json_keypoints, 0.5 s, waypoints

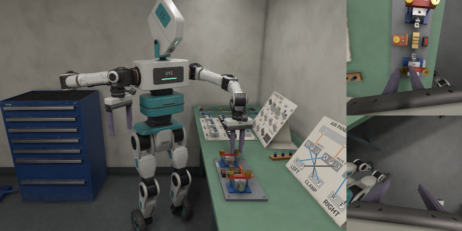R 345 -369 209, 0 0 -100, 44 -90 0, 100. L 609 129 89, 1 0 -100, -31 -95 0, 31. Base. Camera 1406 -656 602, -84 45 -29, 48 88 -2
{"right": {"points": [344.8, -368.8, 328.7, 318.5, -314.9, 208.6, 370.9, -423.1, 208.7]}, "left": {"points": [608.4, 129.0, 208.8, 601.2, 104.3, 88.8, 617.0, 153.1, 88.8]}, "base": [0.0, 0.0, 0.000]}

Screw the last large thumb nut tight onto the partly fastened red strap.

{"left": {"points": [608.6, 128.3, 208.8, 625.3, 109.0, 88.8, 593.0, 148.8, 88.9]}}
